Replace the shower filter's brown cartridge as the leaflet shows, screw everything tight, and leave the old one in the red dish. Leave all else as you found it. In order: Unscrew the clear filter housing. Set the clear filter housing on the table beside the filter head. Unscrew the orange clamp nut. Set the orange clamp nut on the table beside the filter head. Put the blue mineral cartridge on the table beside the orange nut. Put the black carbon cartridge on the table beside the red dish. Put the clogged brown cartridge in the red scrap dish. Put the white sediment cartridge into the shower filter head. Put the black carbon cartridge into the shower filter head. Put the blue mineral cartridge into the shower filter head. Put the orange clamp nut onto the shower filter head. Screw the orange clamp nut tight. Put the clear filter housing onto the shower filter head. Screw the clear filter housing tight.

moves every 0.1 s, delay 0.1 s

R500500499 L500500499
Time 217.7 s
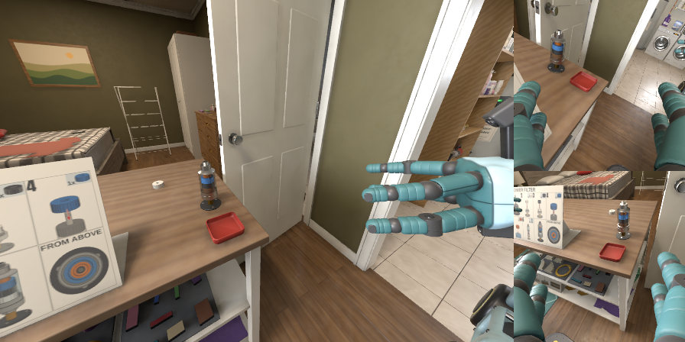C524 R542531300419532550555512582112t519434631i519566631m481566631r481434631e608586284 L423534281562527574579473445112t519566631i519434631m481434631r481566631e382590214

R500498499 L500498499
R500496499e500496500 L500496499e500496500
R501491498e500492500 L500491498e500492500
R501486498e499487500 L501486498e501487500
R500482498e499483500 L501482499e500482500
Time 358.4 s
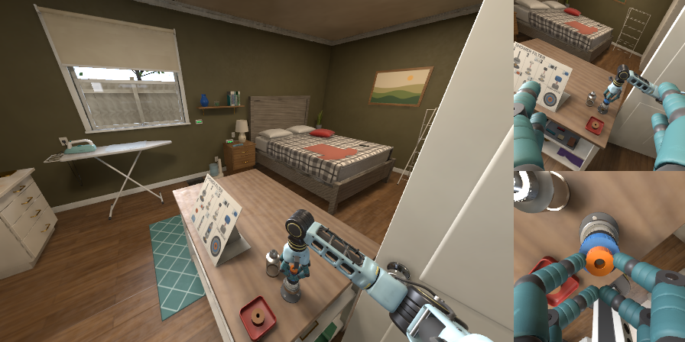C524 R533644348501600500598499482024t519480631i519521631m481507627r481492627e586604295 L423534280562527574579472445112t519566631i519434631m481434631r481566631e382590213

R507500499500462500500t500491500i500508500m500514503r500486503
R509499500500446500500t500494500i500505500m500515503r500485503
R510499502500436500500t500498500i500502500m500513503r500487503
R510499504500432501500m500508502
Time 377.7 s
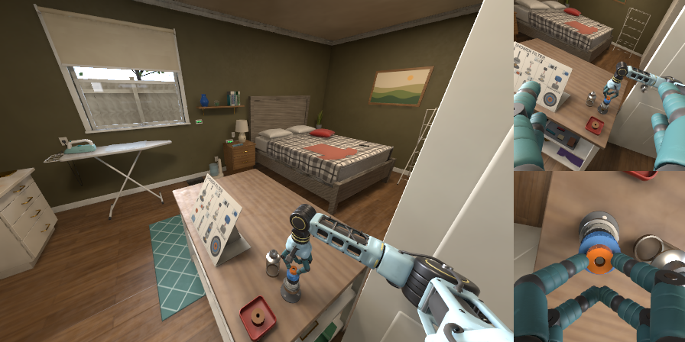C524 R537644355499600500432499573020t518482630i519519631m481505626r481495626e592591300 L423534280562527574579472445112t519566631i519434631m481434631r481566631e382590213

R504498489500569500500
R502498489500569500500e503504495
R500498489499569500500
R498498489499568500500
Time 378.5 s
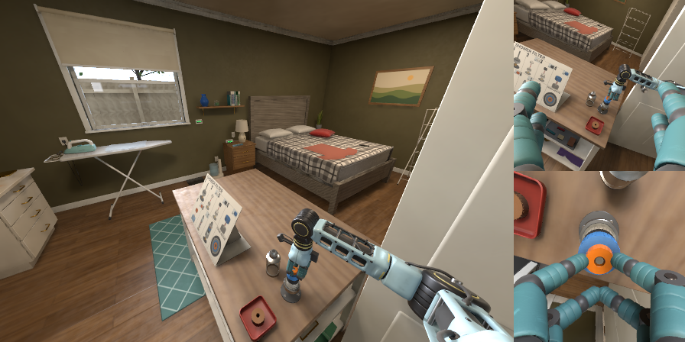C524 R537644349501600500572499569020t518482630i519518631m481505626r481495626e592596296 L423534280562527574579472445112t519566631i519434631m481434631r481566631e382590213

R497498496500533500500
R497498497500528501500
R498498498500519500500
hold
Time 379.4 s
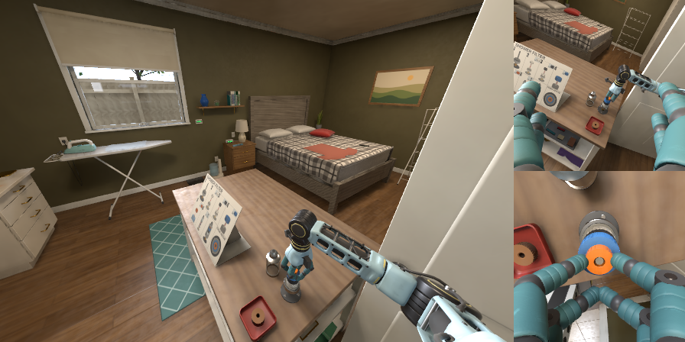C524 R535644348501600499594499533020t518482630i519518631m481505626r481495626e590599296 L423534280562527574579472445112t519566631i519434631m481434631r481566631e382590213

R499498498501512501500
R499498498500516500500
R499498498500517500500 L501499498
R499498498500512500500
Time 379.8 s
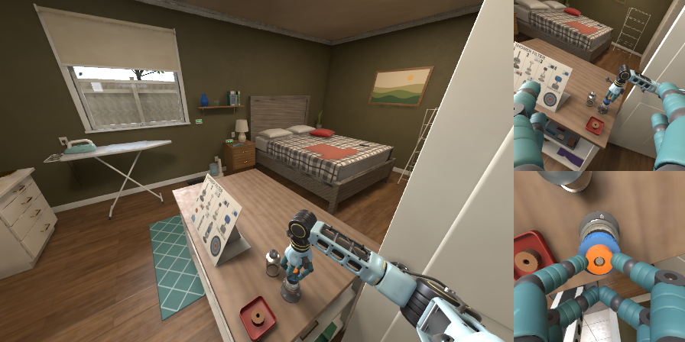C524 R535644347500600500598500519020t517482630i519518631m481505626r481495626e590600295 L423534280562527574579472445112t519566631i519434631m481434631r481566631e382590213

hold
hold
hold
R501498498501502500500i499457469
Ri499457469
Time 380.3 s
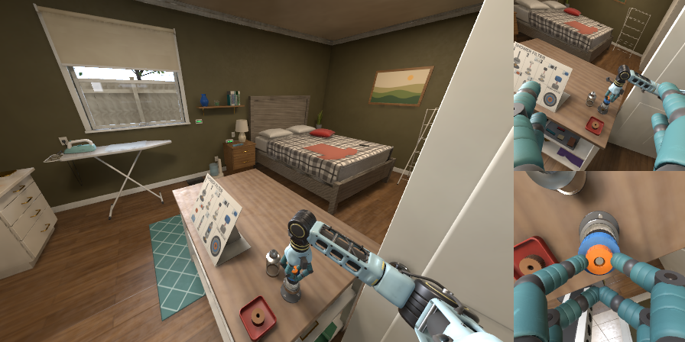C524 R534644347500600500599500514020t517482630i519518631m481505626r481495626e589600295 L424534280562527574579472445112t519566631i519434631m481434631r481566631e382590213

Ri499457469
Ri499457469
R500498498500504500500i498457469
R499498498500510500500i498457469
R499498498500514500500i498457469
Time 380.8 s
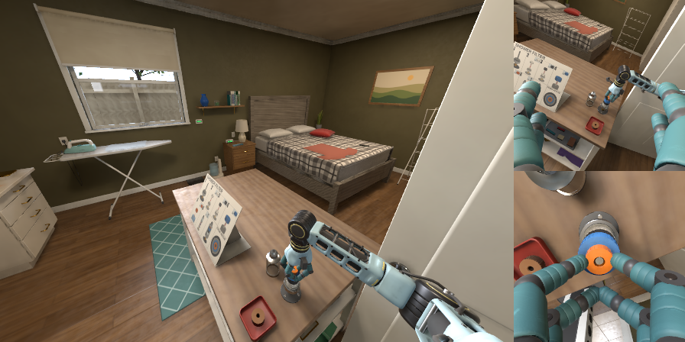C524 R534644347501600500599499512020t517482630i519518631m481505626r481495626e589601295 L424534280562527574579472445112t519566631i519434631m481434631r481566631e382590213

R498498498500517500500i498457469
R499498498500515500500i498457469
R499498498i498457469
R500498498i498457469
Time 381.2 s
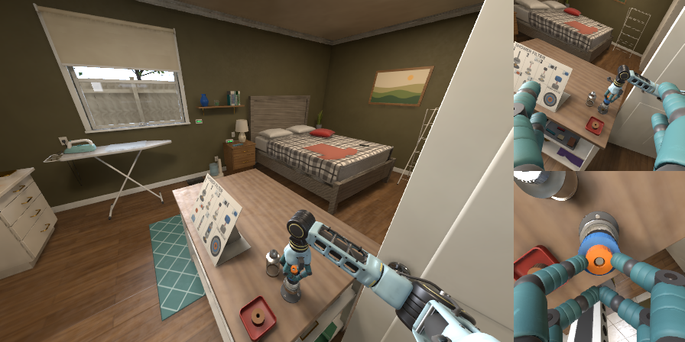C524 R534644347501600500600499495020t518482630i519518631m481505626r481495626e588602295 L424534280562527574579472445112t519566631i519434631m481434631r481566631e382590213

Rt501528486i498457469
Ri498457469
Ri498457470
R500498496500502500500i498457469
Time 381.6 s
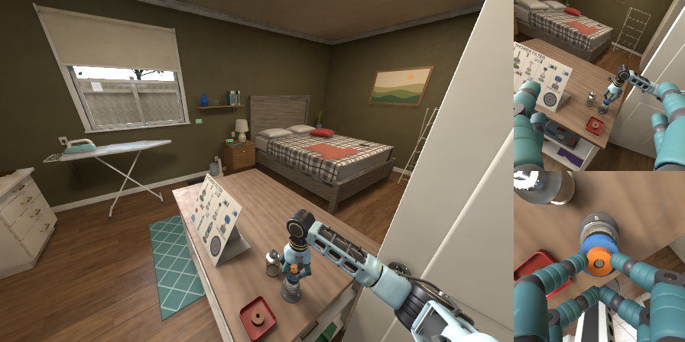C524 R534644347501600500600499494019t519482630i519518630m481505626r481495626e588602295 L424533280562527574579472445112t519566631i519434631m481434631r481566631e382590213

R499498496500507500500i498457469
R499498496500512500500i498457469
R498498496500515500500i498457469
R498498496500516500500i498458469
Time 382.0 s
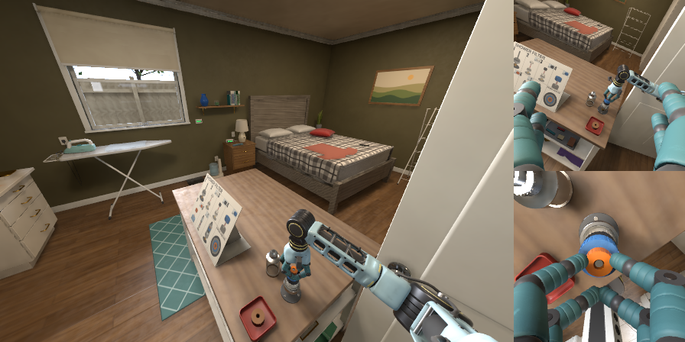C524 R533644347500600500599500484019t518482630i519518630m481505626r481495626e587603294 L424534280562527574579472445112t519566631i519434631m481434631r481566631e382590212

R498498496500512500500i498458469
Ri498458470
R499498495i498458469
Ri498457469
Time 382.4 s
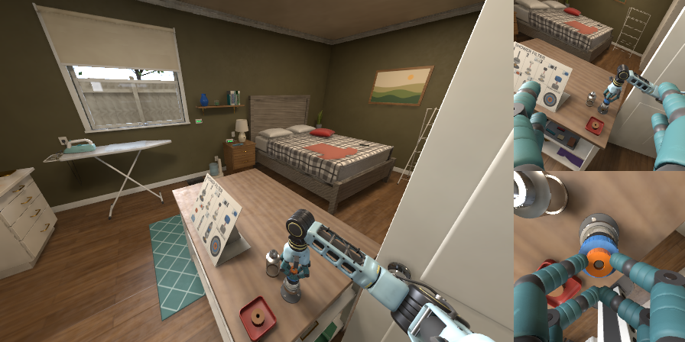C524 R533644348500600500597500474020t518482630i519518630m481505626r481495626e586604294 L424533280562527574579472445112t519566631i519434631m481434631r481566631e382590212

Ri498457469
Ri498457469
Rt500515494i498475488m500485491r500515491
Rt500501500i500501500m500499500r500499500
Rt500498500i500502500m500502500r500498500
Rt500496500i500504500m500504500r500496500
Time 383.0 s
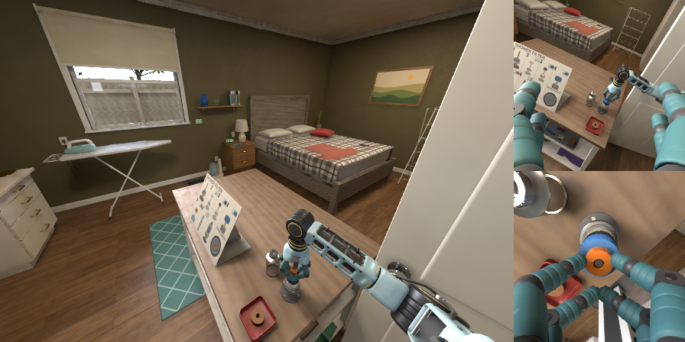C524 R533644347500600500596500474024t518480631i519520631m481506626r481493627e586604295 L424533280562527574579472445112t519566631i519434631m481434631r481566631e382590213

Rt500491500i500508500m500513502r500487502
Rt500490500i500509500m500516503r500484503
Rt500495500i500506500m500516504r500485504
Rm500511503r500489503
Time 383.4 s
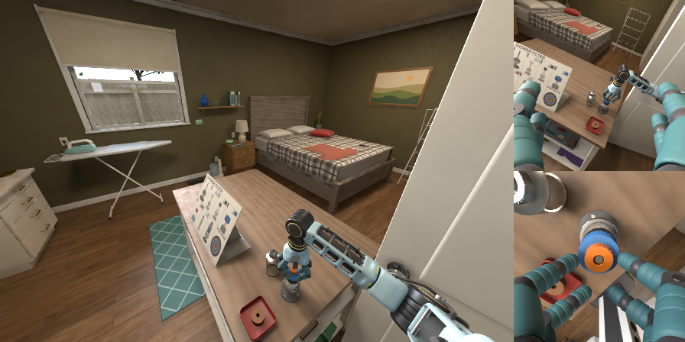C524 R533644348500600499596500473041t518471631i519528631m481520629r481479629e586604295 L423534280562527574579472445112t519566631i519434631m481434631r481566631e382590213

R500496500500496500500m500507502
R499488502500488500500t501501501m500504501r500496501
R496482506500474500500e499487513
R493480512501458500500m500502500e500476520
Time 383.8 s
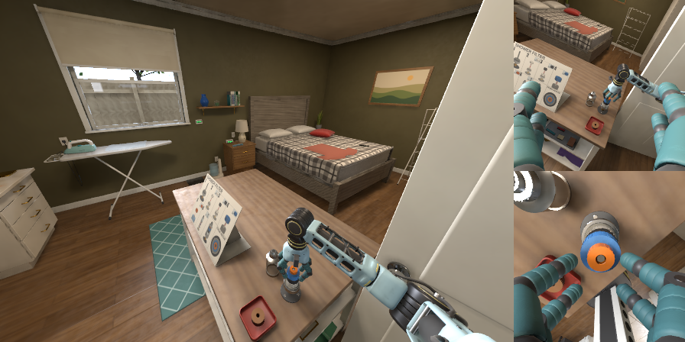C524 R532641349501600500599499486040t519472631i519528631m481527631r481473631e585602297 L423534280562527574579472445112t519566631i519434631m481434631r481566631e382590213

R491480516500446500500r500499500e497475522
R490482519500439500500e493479521
R489484520500437501500
R488487522500436501500
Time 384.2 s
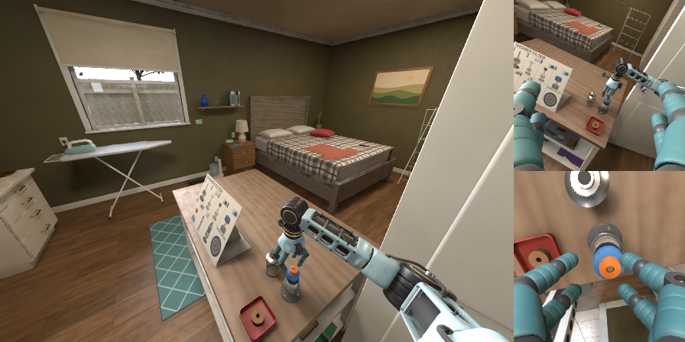C524 R529635355501600500586499551040t519472631i519528631m481528631r481472631e584595304 L423534280562527574579472445112t519566631i519434631m481434631r481566631e382590213

R487491523500436501500
R487496523500436500500
R487501523501436500500
R487505523501436501500
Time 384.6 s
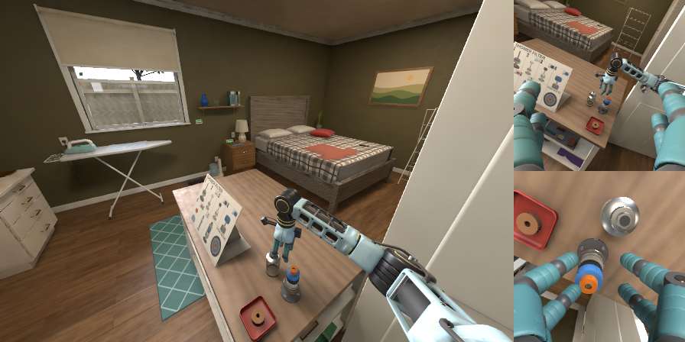C524 R524633363501600499527500596040t519472631i519528631m481528631r481472631e577591310 L424534280562527574579472445112t519566631i519434631m481434631r481566631e382590213

R488509523501436501500
R488512522501436501500
R489513519501441500500
R491512515501449500500
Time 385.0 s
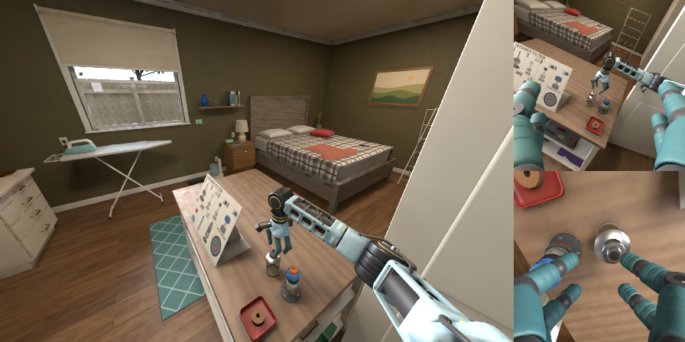C524 R519638372500600499447500585040t519472631i519528631m481528631r481472631e570589314 L424534280562527574579472445112t519566631i519434631m481434631r481566631e382590213

R494509510501463500500
R497505505501479500500
hold
hold
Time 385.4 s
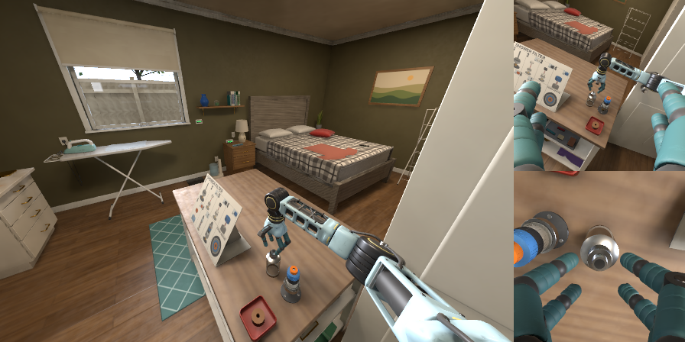C524 R518639374500600500428500569040t519472631i519528631m481528631r481472631e567589315 L424534280562527574579472445112t519566631i519434631m481434631r481566631e382590213

hold
hold
R501511499t500506499i500495500m500496500r500505500
R501522499
R501526499t500505500m500496500r500505500
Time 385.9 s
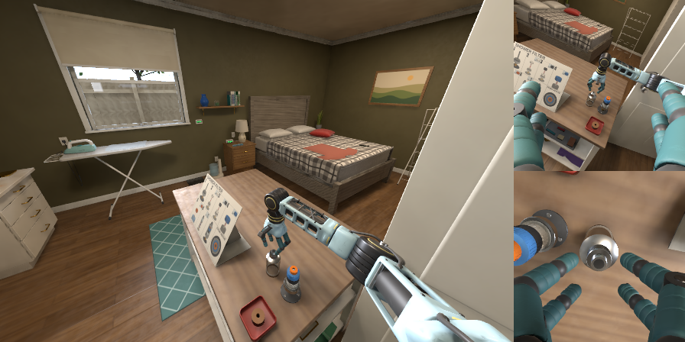C524 R518641374500600500428500569036t519475631i519527631m481527631r481474631e567590315 L424534280562527574579472445112t519566631i519434631m481434631r481566631e382590213

R500523498t500501500i500499500m500499500r500501500
R500517499t500506499i500490498m500490498r500510498
R500513499t500501500i500498500m500498500r500501500
Rt500506499i500492498m500492498r500508498
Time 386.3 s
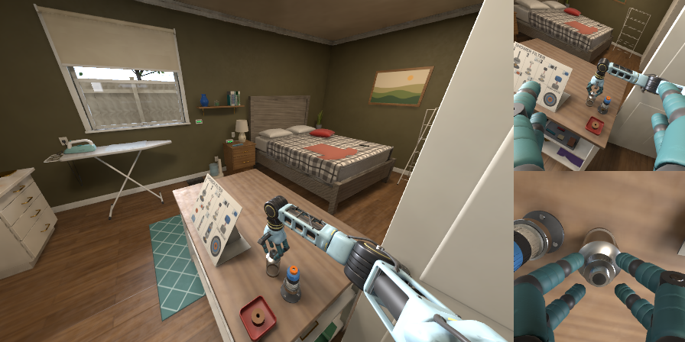C524 R518649374500600500428500569025t519480630i519521630m481521630r481480630e566592314 L424534280562527574579472445112t519566631i519434631m481434631r481566631e382590213

Rt500498501i500503501m500502501r500497501
hold
R501500499
hold
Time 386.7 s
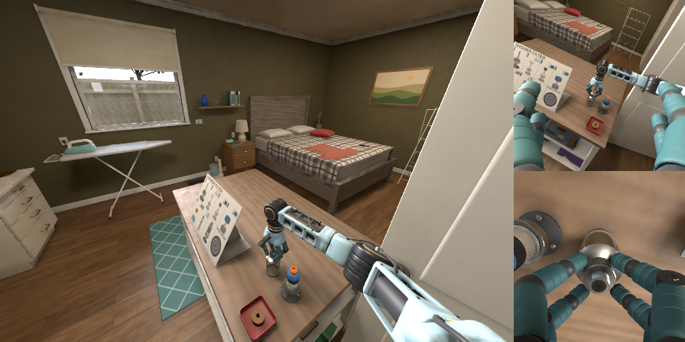C524 R518651374500600500428500569025t519479631i519521631m481521631r481480631e566592313 L424534280562527574579472445112t519566631i519434631m481434631r481566631e382590213

hold
Rt500506500i500495500m500496500r500505500
Ri500495500
Rt500506500i500495500m500495500r500505500
Rt500504500i500495500m500495500r500505500
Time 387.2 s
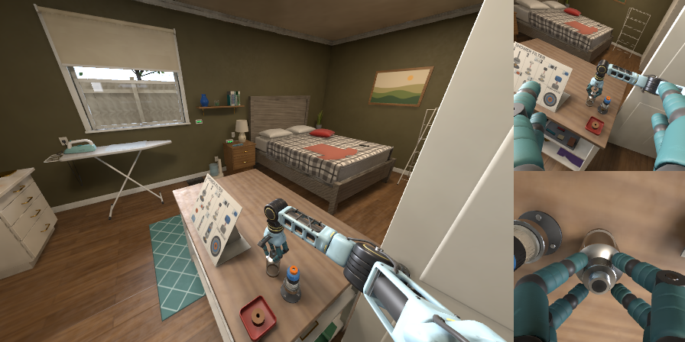C524 R518651374500600500428500569017t519484631i519518631m481518631r481483631e566592313 L424534280562527574579472445112t519566631i519434631m481434631r481566631e382590213

Rt500501500i500498500m500498500r500501500
Rt500506497i500492497m500493497r500508497
Rt500510496i500486495m500487495r500514495
Rt500508497i500490496m500490496r500510496
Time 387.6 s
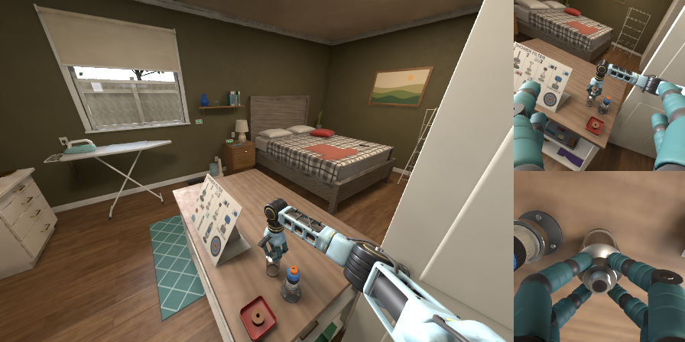C524 R518651374500600500428500569012t519486631i519515631m481515630r481486630e566592313 L424534280562527574579472445112t519566631i519434631m481434631r481566631e382590213

R501491498500498500500t499507497i500488495m500489496r500511496
R501478498500493500500t499508497i500487495m500488495r500511495
R502466497500479500500t499507497i500488495m500489495e508485505
R504460494500458500500m500490496
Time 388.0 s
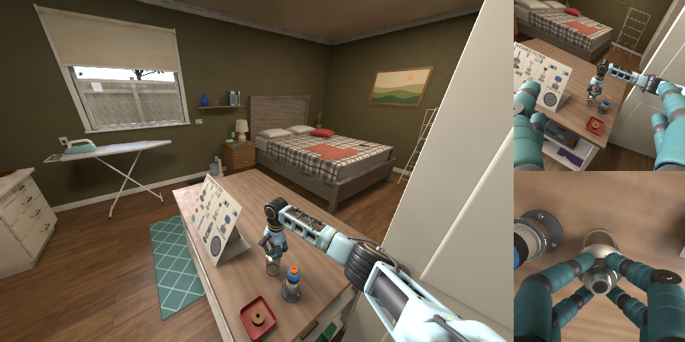C524 R518647374500600500424500565009t519488630i519514630m481514630r481488630e567590314 L424534280562527574579472445112t519566631i519434631m481434631r481566631e382590213

R505457492500441500500t500508497i500487495m500488495r500512495
R506457491499432500500t500509496i500486494m500486494r500514494
R506457490499429500500t500511496i500484493m500485494r500515493
R507457490499428500500
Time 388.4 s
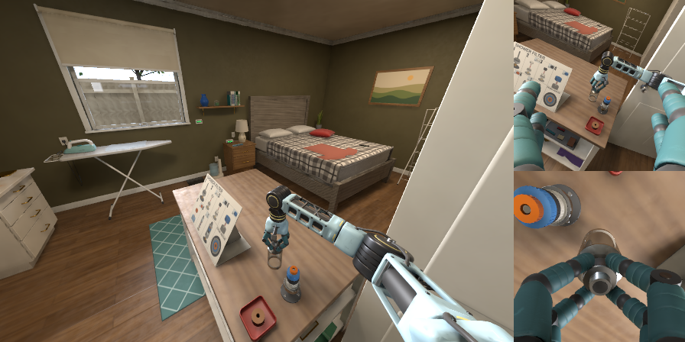C524 R520632372500600501400500504009t519488630i519514630m481513630r481488630e573584315 L424534280562527574578472445112t519566631i519434631m481434631r481566631e382590213

R508457488500428500500t499510496
R509458487500427499500t499509496i500485493m500486494r500514494
R512461483500427499500t499508496i500486494m500488494r500512494
R515467478499427499500t499507497i500487495m500488495r500511495
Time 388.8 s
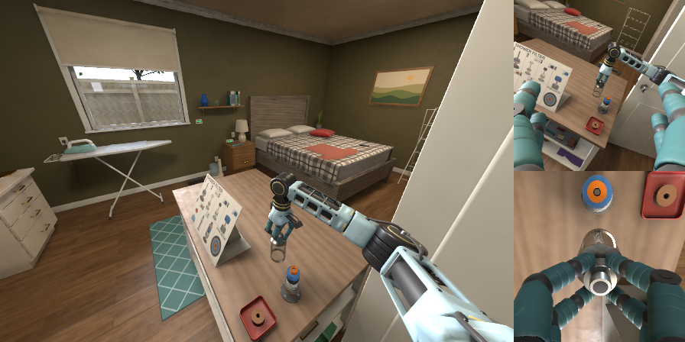C524 R522618368499600501431500427008t519489630i519513630m481513630r481488630e578578315 L424534280562527574578472445112t519566631i519434631m481434631r481566631e382590213

R520478473499428499500i500488495m500489495e526485491
R523491468499428500500t500508497i500487494m500487495r500512495
R524502467499431500500t500509496i500486493m500487494r500513494
R522508469499437500500
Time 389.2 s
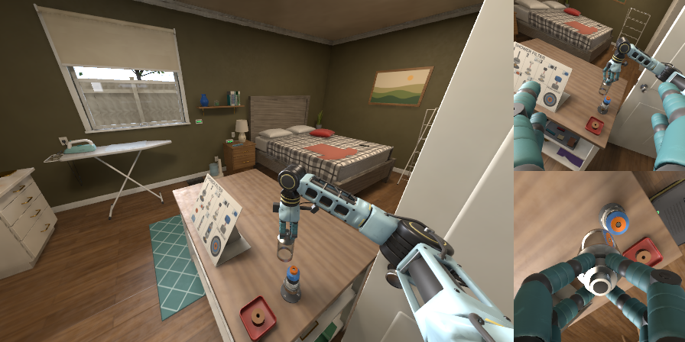C524 R529612359500600500509500400008t519489630i519513630m481513630r481488630e588574310 L424534280562527574578472444112t519566631i519434631m481434631r481566631e382590213

R517508477499452500500
R510505486499472500500t499509496i500485493m500486494r500514493
Rt499510496i500484493m500485493r500516493
Ri500483493m500484493
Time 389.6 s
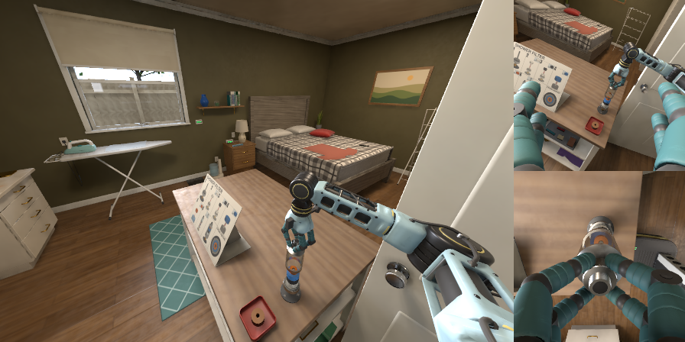C524 R534614352500600500558500418008t519489630i519513630m481513629r481488630e594573306 L423534280562527574579472445112t519566631i519434631m481434631r481566631e382590213

hold
hold
hold
hold
Rt499509496i500485493m500486494r500514493
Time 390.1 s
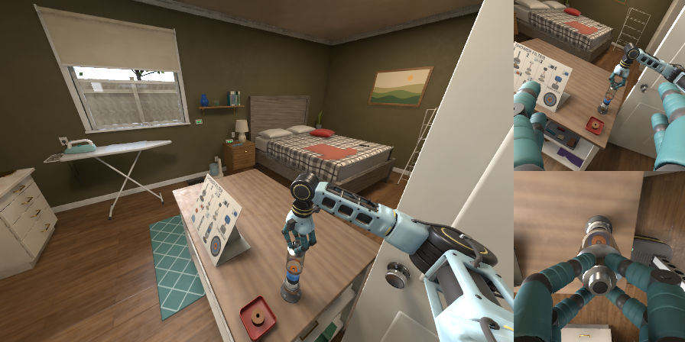C524 R534614352500600499559500419008t519489630i519513630m481513630r481488630e594573306 L423534280562527574579472445112t519566631i519434631m481434631r481566631e382590213

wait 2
R500504498
R499511498
R500518498
R500523499
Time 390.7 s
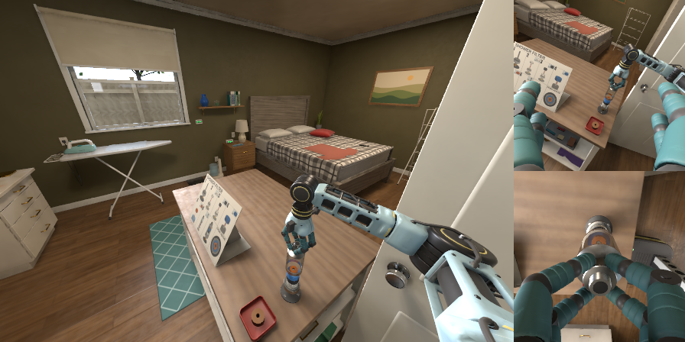C524 R533618352500600499558500419008t519489630i519513630m481513630r481488630e594574306 L424534280562527574579472445112t519566631i519434631m481434631r481566631e382590213

R500530499
R500536499
R500536499
R501531498
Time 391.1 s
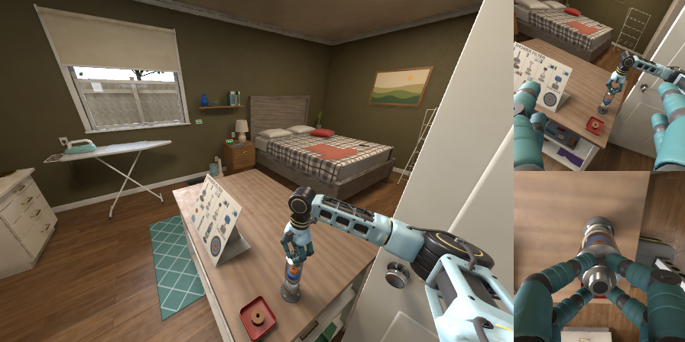C524 R533629352500600499558499419008t519489630i519513630m481513630r481488630e594576305 L423534280562527574579472445112t519566631i519434631m481434631r481566631e382590213

R501522498
R500514498
R500507499
hold
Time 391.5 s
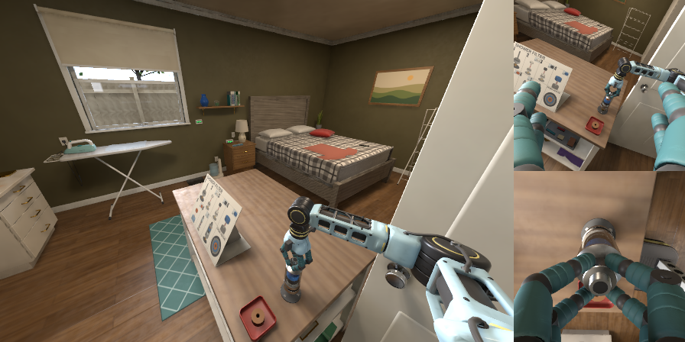C524 R534636352500600499558500419008t519489630i519513630m481512629r481488630e594578305 L424534280562527574579472445112t519566631i519434631m481434631r481566631e382590213

hold
Rt499510496i500484493m500485494r500516493
Rm500485493
hold
R500500498500506500500
R500500498500517500500
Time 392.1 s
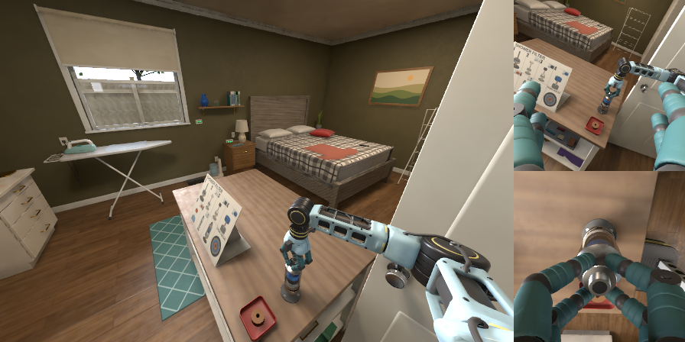C524 R533636352500600500558500419008t519489630i519513630m481512629r481488630e594578305 L424534280562527574579472445112t519566631i519434631m481434631r481566631e382590213

R500500498500533500500
R500500498500550500500
R500500498500562500500
R500500499500569500500
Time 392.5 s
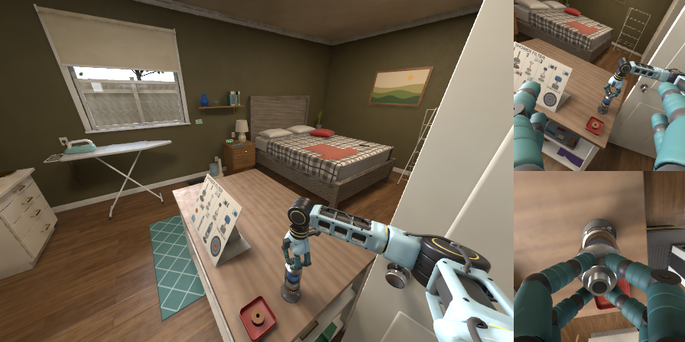C524 R534636352500600500520500402008t519488630i519513630m481512629r481488630e594579304 L424534280562527574579472445112t519566631i519434631m481434631r481566631e382590213

R500500499500571500500e498501501
R500500499500571500500i500485493m500486494r500515493
R500500499500571500500
R500500499500571500500
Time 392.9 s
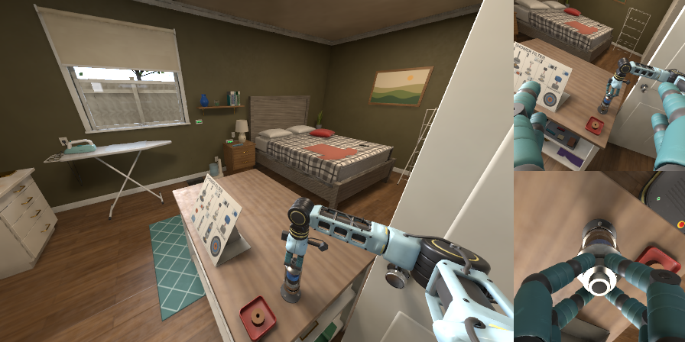C524 R534636352500600500441500419008t519488630i519513630m481512629r481488630e594579304 L423534280562527574579472445112t519566631i519434631m481434631r481566631e382590213

R500500499500572500500
R501500499500572500500
R501500499500571501500
R501500499500571501500
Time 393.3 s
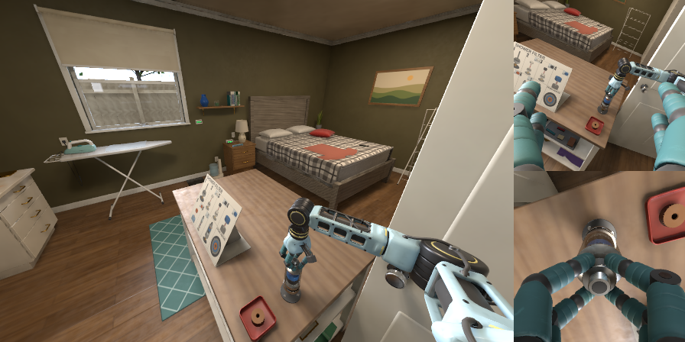C524 R534636352500600500400500491008t519488630i519513630m481512629r481488630e594581304 L423534280562527574579472445112t519566631i519434631m481434631r481566631e382590213

R501500499500571500500e499503500
R501500499500571500500
R501500499500572500500
R501500499500572501500
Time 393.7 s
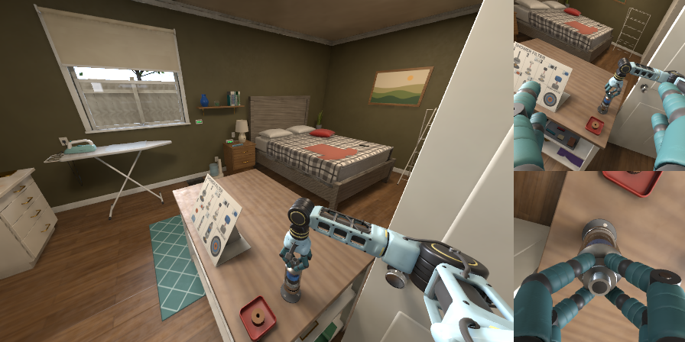C524 R534636352500600500427500568008t519488630i519513630m481512629r481488630e594582304 L424534280562527574579472445112t519566631i519434631m481434631r481566631e382590213

R501500499500572501500
R501500499500571500500e499502500
R501500498500571500500
R501500498500571500500
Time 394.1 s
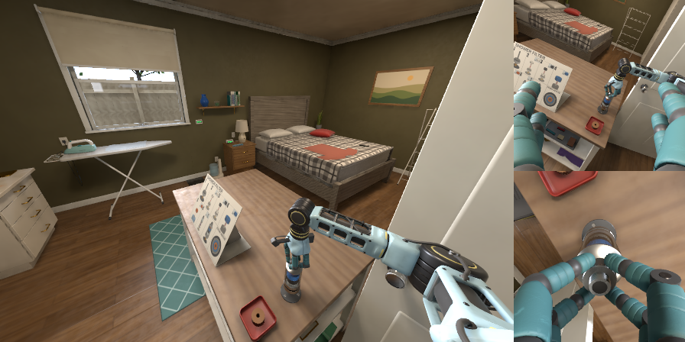C524 R534636352500600500503500600008t519488630i519513630m481512629r481488630e593583304 L423534280562527574579472445112t519566631i519434631m481434631r481566631e382590213

R501500498500571500500
R501500498500571500500
R501500498500572500500
R501500498500572500500
